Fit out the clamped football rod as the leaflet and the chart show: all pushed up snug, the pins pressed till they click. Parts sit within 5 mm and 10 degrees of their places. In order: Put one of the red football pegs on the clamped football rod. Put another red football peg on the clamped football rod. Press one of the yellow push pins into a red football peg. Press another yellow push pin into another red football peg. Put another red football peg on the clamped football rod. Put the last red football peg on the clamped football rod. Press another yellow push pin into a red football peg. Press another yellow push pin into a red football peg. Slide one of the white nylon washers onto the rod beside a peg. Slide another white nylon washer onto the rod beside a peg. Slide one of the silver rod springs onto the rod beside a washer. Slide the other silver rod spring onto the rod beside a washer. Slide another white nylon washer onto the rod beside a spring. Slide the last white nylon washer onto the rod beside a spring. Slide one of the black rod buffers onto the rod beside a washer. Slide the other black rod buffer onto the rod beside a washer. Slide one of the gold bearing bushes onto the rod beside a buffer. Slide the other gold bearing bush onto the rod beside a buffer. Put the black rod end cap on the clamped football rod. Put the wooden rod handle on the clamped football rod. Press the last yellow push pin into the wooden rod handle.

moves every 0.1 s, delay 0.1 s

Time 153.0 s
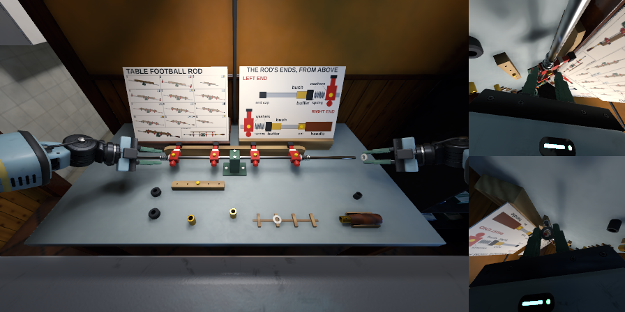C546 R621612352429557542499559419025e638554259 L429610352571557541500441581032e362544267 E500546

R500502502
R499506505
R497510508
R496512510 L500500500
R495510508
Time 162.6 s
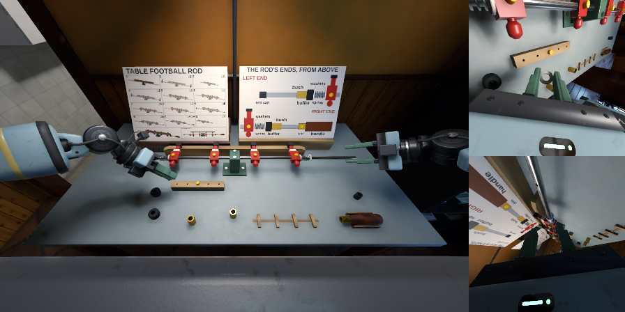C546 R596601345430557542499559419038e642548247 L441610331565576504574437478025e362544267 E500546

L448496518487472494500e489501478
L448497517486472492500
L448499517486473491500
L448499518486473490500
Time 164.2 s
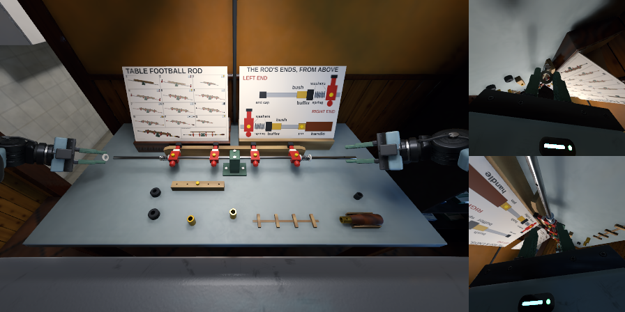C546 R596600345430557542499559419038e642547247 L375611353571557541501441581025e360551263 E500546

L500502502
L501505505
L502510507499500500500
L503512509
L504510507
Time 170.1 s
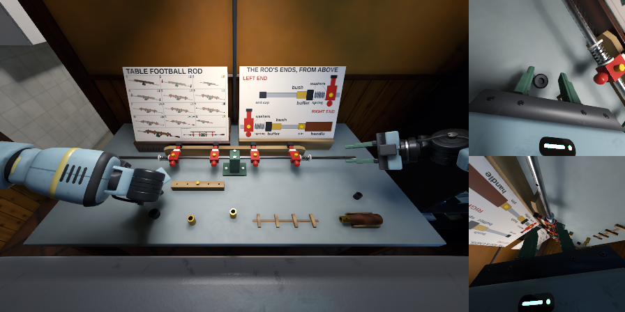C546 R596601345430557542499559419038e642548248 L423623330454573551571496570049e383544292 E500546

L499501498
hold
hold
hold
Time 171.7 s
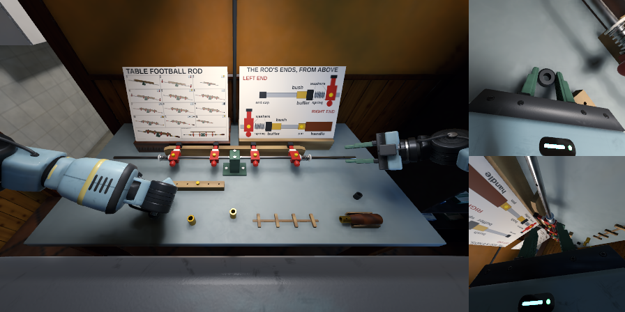C546 R596601345430557542499559419038e642548248 L423631329450571550571500570032e386550294 E500546

L500500500500500500490
L500500500500500500490
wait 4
L498497501500500498500
L496493502500499496500
L488489505501499489500e470494475
L480486509501500480500e453493455
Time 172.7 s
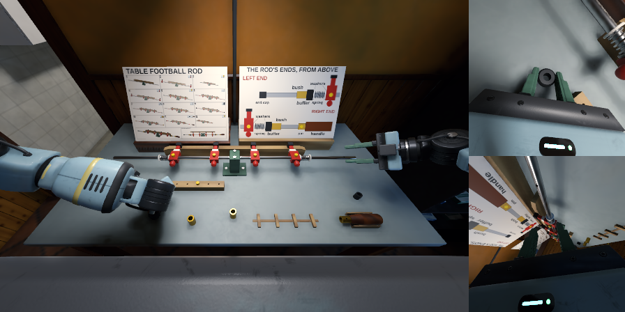C546 R596601345429557542499559419038e642548247 L422629330453573550571497571032e380548289 E500546

L471484514501499473500
L466484516501499468500
L464485517500499466500
L465486517500499467500
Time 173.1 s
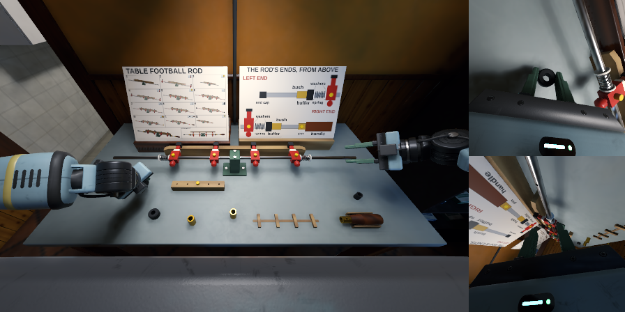C546 R596600345429557542499559419038e642547247 L409623336486586549561468572032e359546261 E500546

L469487516500499471500
L474489513499499476500
L477490512498499479500
L477491511498499480500
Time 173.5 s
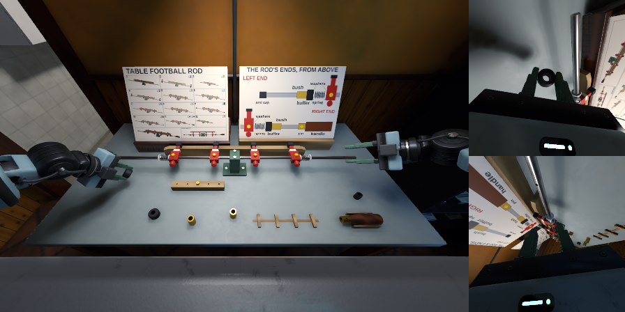C546 R596600345430557542499559419038e642548247 L396617342521585548542448574032e355546248 E500546

L477491511498499480500e499507496
L477491510497499480500e501510503
L477492510497500479500e502510507
L476491512497500478500e505509515
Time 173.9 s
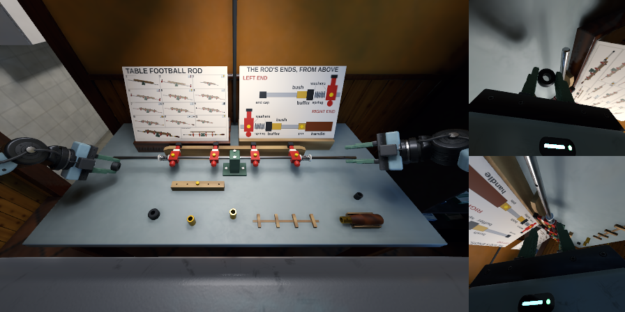C546 R596600345430557542499559419038e642547247 L385613347545577545523441577032e355550249 E500546

L475494512496500477500
L477490512497500479500
L482496508497500484500
L488496505498500490500
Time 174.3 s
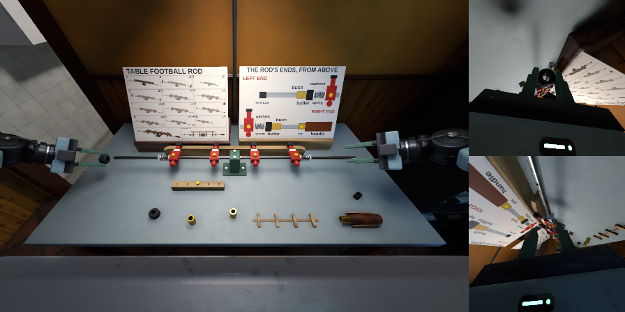C546 R596601345430557542499559419038e642548248 L375611352568561542504441580032e359555259 E500546

L495498502
hold
hold
hold
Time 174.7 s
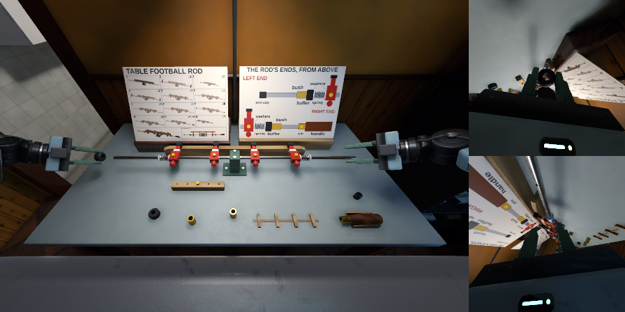C546 R596601345430557542499559419038e642548248 L373610353571557541501441581032e360556261 E500546

hold
L501504502
L502507505
L503512510
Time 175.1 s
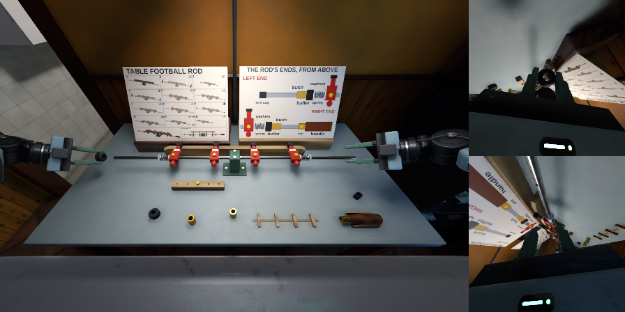C546 R596601345430557542499559419038e642548248 L374611354571557541501441581032e361557263 E500546

L504516512
L506514510
L506508506
L507504503
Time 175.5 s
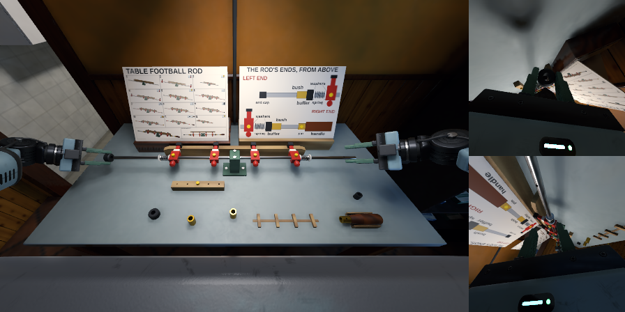C546 R596601345430557542499559419038e642547248 L376617358571557541501442581032e364560268 E500546

L507502501
L505500500
hold
L501500500
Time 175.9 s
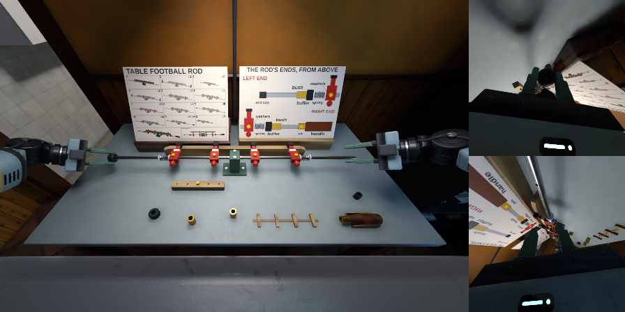C546 R596601345430557542499559419038e642548248 L378617358571558541501442581032e363560267 E500546

hold
hold
L508500500
L518500500
L532499500
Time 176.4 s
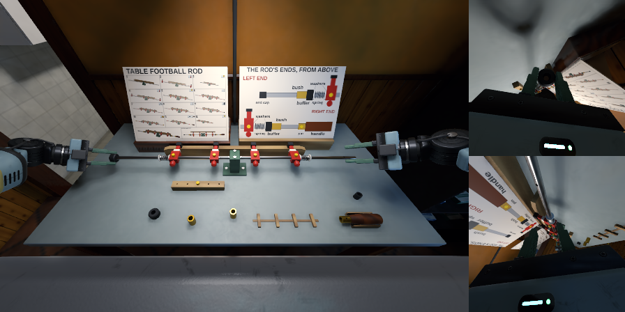C546 R596601345430557542499559419038e642548248 L382617358571558541501442581032e363559266 E500546

L544500500
L550500500
L551499500
L551499500
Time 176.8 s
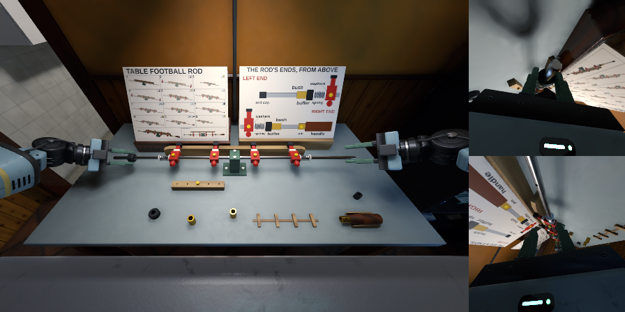C546 R596601345430557542499559419038e642548248 L403617358571558541501442581032e361558264 E500546

L548500500e502496506
L539500500e503496508
L529500500e503498506
L517499500e502499504
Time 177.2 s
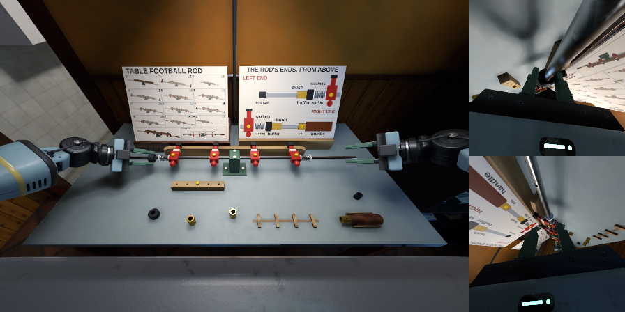C546 R596600345430557542499559419038e642547247 L420617358571557541501441581032e362556266 E500546

L508500500e501499502
hold
hold
hold
R493500498502498499500 L501500500
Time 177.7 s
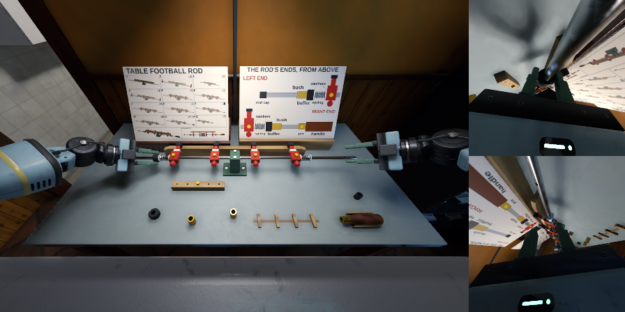C546 R596600345430557542499559419038e642547247 L422617358571558541501441581032e363556266 E500546

R483501496504495496500 L500500500500500499512
R469502493508491493500
R456502490512488492500e499496504
R449504488513486490500
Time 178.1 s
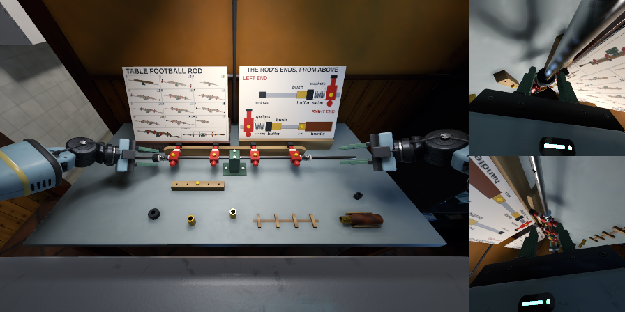C546 R585601343429558540512566426038e642547248 L422617358571557541500441581044e362556266 E500546

R447504488514486490511
R447505488514486490500
R448506487514485490500
R448505488514485490500
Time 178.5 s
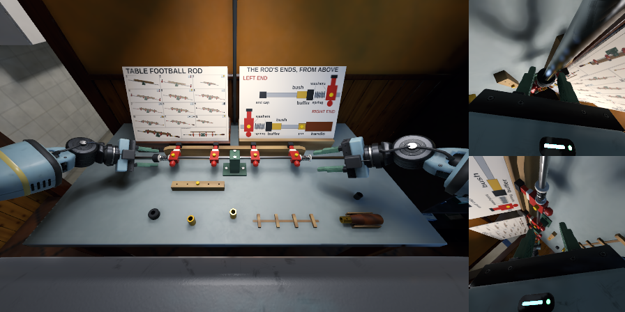C546 R562603337430561538537576447049e640546255 L422617358571557541500441581044e363556266 E500546

R448505488514485491500 L499500499
R450505488513485492500e484486532 L498496497
R452507489513486492500e479482536 L498492494
R455505490512487492500e477487534 L494487491
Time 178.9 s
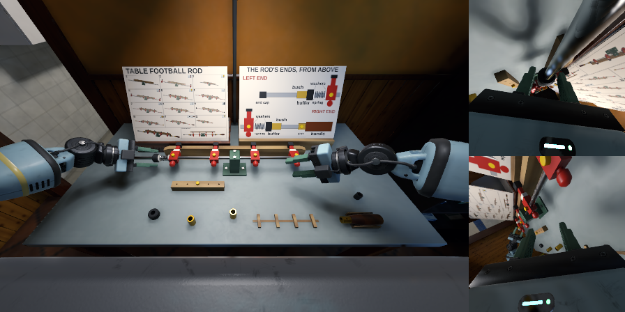C546 R540605332430562534557578474049e633540269 L421615357571557541500441581044e362555265 E500546

R457506489511487492500e480502529 L488483488
R458506490512487493500 L480480488
R454508489513486492500 L468483489
R450506489514485492500e471516531 L457482492
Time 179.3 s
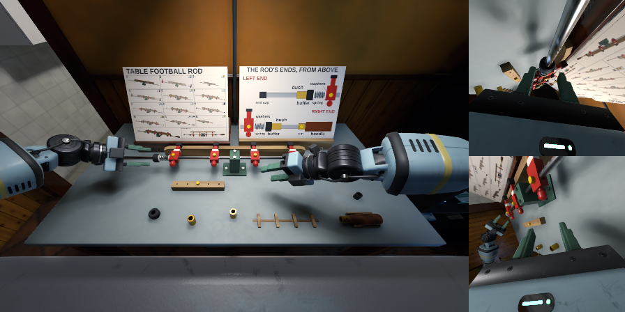C546 R520608327430564531568574501049e623544282 L414608352571557541500441581044e358552257 E500546

R449507488514485492500e466513533 L450486493
R449507488514484492500e461511532 L448488493
R449508488514484492500e457510530 L450491493
R449507489514484493500e453506527 L455490495
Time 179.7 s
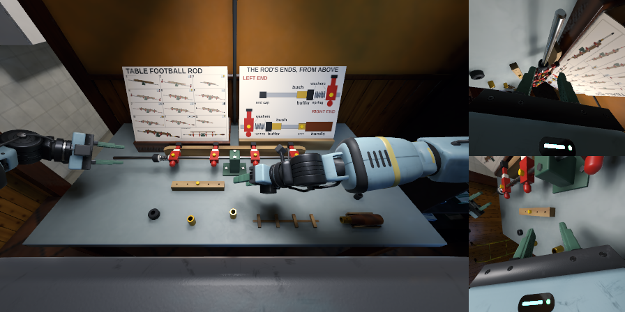C546 R497611322430566528572562532049e606549296 L392602348571557541500441581044e356550251 E500546

R449509488513484493500e450504525 L467496495
R449509489514484493500e447501522 L480499497
R449508489514484493500e445498519 L491500499500500501500
R449508488514483493500e443496514
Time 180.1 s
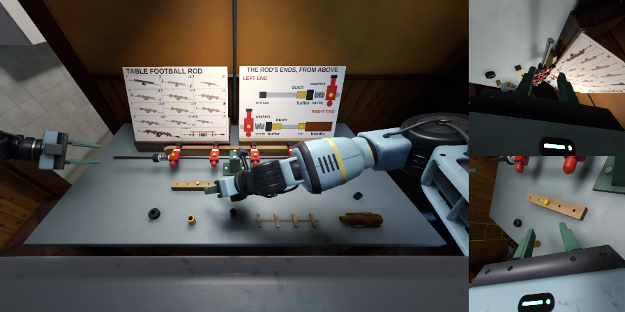C546 R474615317431567525566544561049e582549307 L380600347571557541500441581044e356551251 E500546

R449509488514483493500e441495510
R448508489514483494500e440492505
R449509488514483494500e440492500
R450508488514484494500e441491495
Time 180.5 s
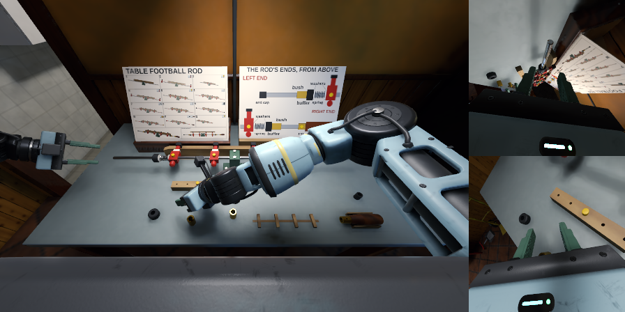C546 R451619311431569522550523584049e556546309 L380600347571557541500442581044e355550251 E500546

R452510489513484494500e444496491
R457509490511486496500e456505490
R469506493508490497500e472511492
R482504496505494498500e486511495
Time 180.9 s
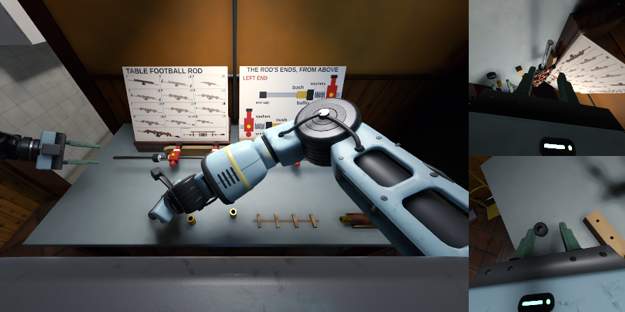C546 R431623306432571519530503595049e536547306 L380600347571557541500441581044e356550251 E500546

R493502499
hold
hold
hold
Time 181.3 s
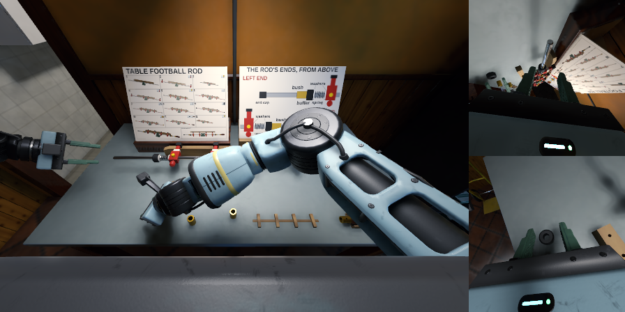C546 R428623306432571519527500596049e535549305 L380600347571557541500441581044e355550251 E500546

R500500500500499500500
hold
R500500500500500500500
hold
R500501499
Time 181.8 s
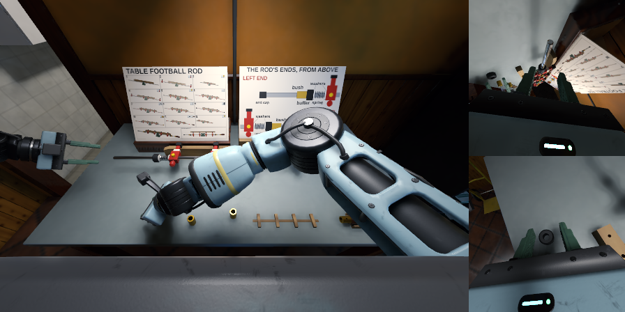C546 R428623306432571519526500597049e535549305 L380600347571557541500441581044e355550251 E500546

R500504498e502509500
R500509497e504517500
R500515497e503522500
R500516498
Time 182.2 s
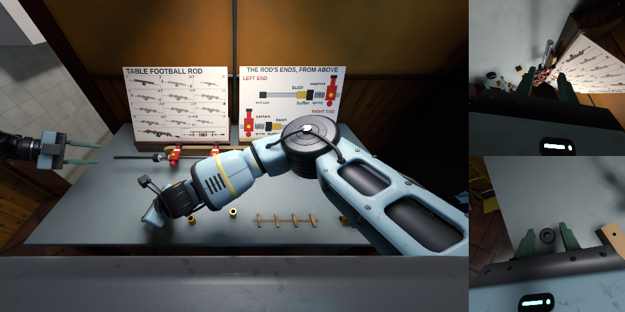C546 R428627305432571519526500596049e535555305 L380600347571557541500441581044e355550251 E500546

R500512499
R500507500
hold
hold
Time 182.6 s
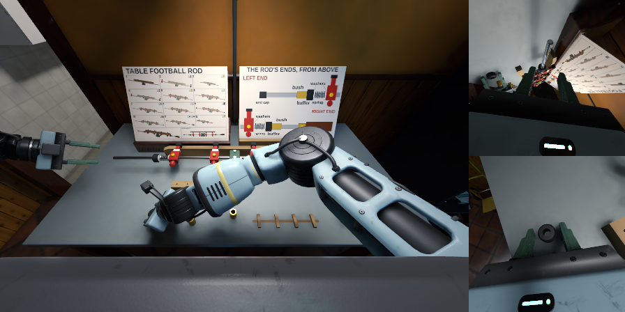C546 R428631304432571519526500596049e536558304 L380600347571557541500441581044e355550251 E500546

R500500500500500500460
R500500500500500500460
R500500500500500500460
hold
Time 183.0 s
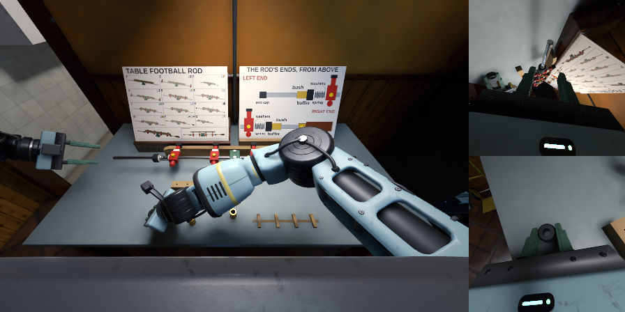C546 R428631304432571519526500596031e536558304 L380600347571557541500441581044e355550251 E500546

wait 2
R503496501499501500500
R507491501498502501500
R518485503496505502500
R530482505493509503500e534495509
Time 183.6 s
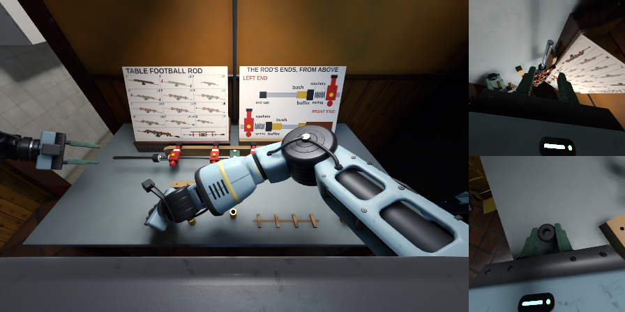C546 R430628304432571519529502596031e541557306 L380600347571557541500441581044e356550251 E500546

R541482508490512504500e546497509
R548484509489514504500e553501506
R551486510488514505500e557502502
R551487510488514505500e557502498
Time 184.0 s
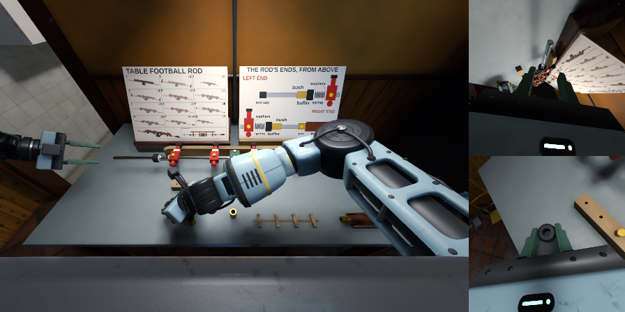C546 R449620309432570522546518587031e563557309 L380600347571557541500441581044e355550251 E500546

R551488510488514505500e556502494
R551489511488514505500e555501490
R550489512488514506500e555499486
R551491511488514506500e553497482
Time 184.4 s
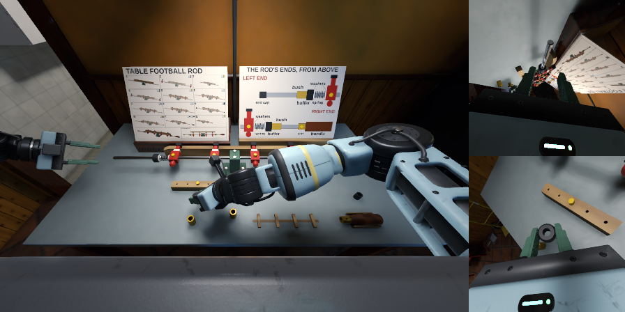C546 R472615314431568524561537570031e588557304 L380600347571557541500441581044e355550251 E500546

R551491511488514506500e552495478
R551491512488514506500e550493474
R552491512488514506500e547491471
R552492512488514506500e544489469
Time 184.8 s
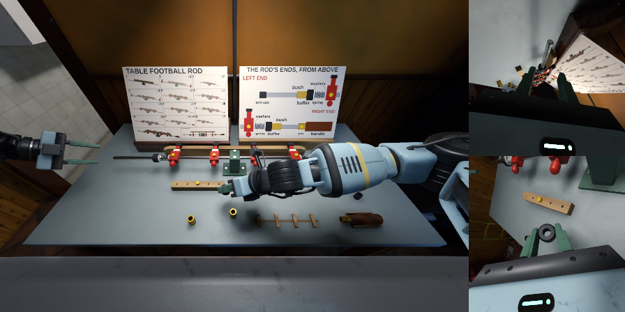C546 R495611319430567527570554548031e611554293 L380600347571557541500441581044e355550251 E500546

R552493512488514506500e540487467
R552493513489514506500e536486466
R551494512489513507500e532486465
R551495512488513507500e528489465
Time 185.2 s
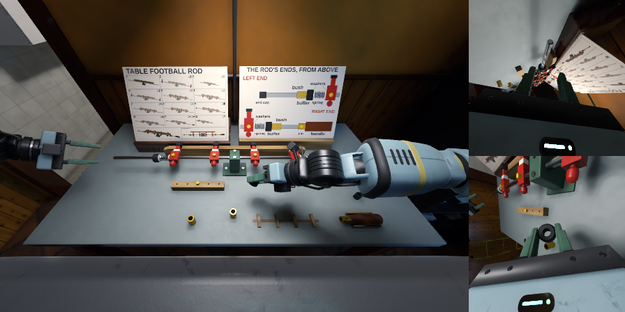C546 R518608324430565530572566522031e627549277 L380600347571557541500441581044e355550251 E500546

R552494513488514507500e525492464
R552495513488514507500
R553496513488513507500
R553497512488513507500
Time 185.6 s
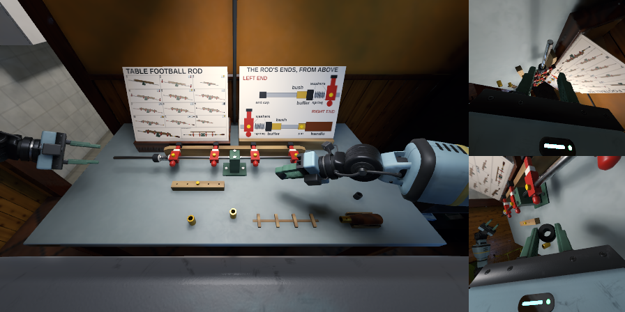C546 R541606330430564533566575494031e637548262 L380600347571557541500441581044e355550251 E500546

R552497512488513508500
R552497512488513508500
R552498513488513508500
R552499513488513508500
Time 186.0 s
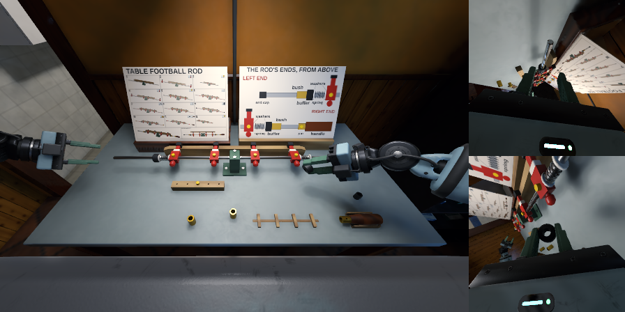C546 R565605335430562535553578468031e641549250 L380600347571557541500441581044e355550251 E500546

R552500513488513508500
R553500513488513508500
R552501513488512508500
R552502514488512508500
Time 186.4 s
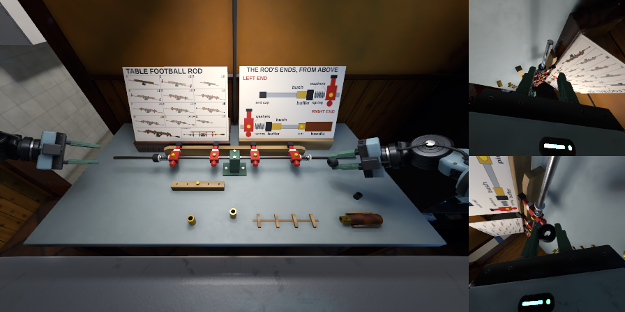C546 R588605341430560538534576444031e642550247 L380600347571557541500441581044e355550251 E500546

R552504514488512508500e497499509
R551505514489512508500
R549507514489512508500
R544512512489511507500
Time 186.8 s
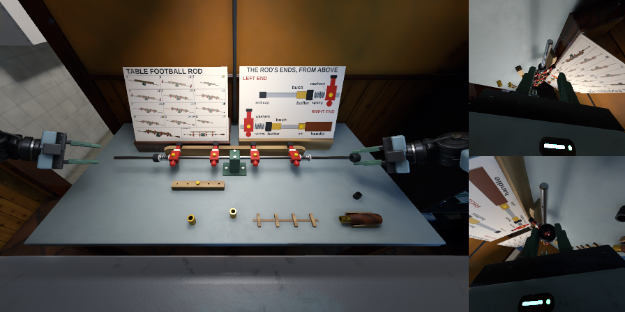C546 R611607348429558540513567427031e640551253 L380601348571557541500441581044e356551252 E500546

R533510509492508505500
R520508506495506503500
R509504503
R503501501
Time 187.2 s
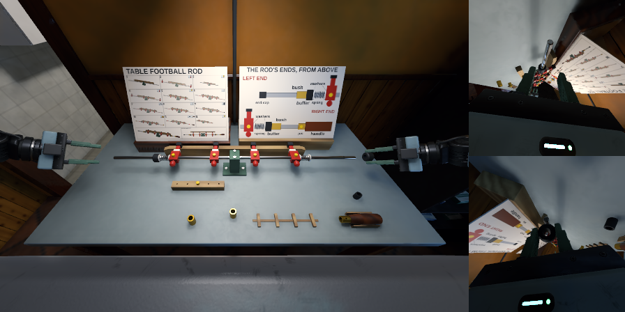C546 R623611351430557542500559419031e638554259 L380601347571557541500441581044e356551251 E500546

R500500500500500500500
hold
hold
hold
R500503502
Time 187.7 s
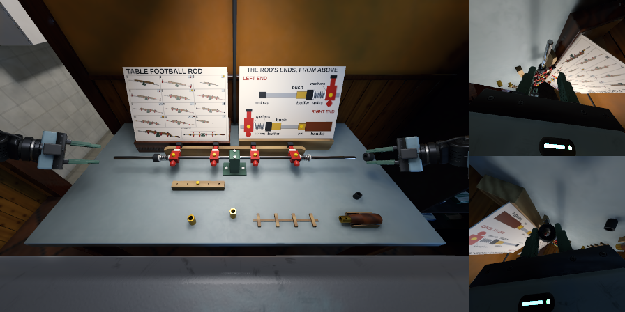C546 R623611351430557542500559419031e638554259 L380601348571557541500441581044e356551251 E500546

R499507505
R497512510
R495514512
R494512510
